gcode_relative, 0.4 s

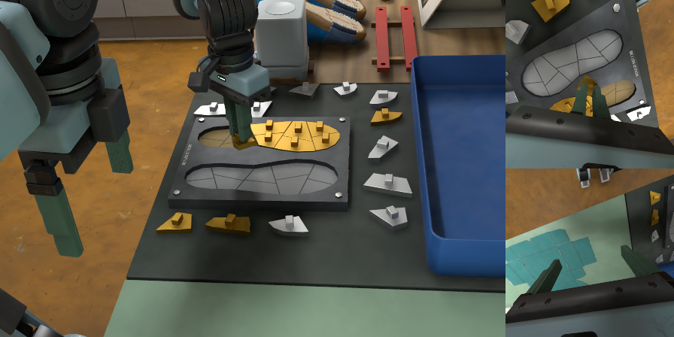R 424 -145 299, 0 0 -100, 0 100 0, 110. L 429 301 79, 0 0 -100, -84 55 0, 11. Base. Camera 715 -590 695, -23 77 -60, 97 23 -9

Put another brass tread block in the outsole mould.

T2 G91 G1 X-61.0 Y40.8 Z-6.7 A0.0 B-0.1 C32.2 S0.0
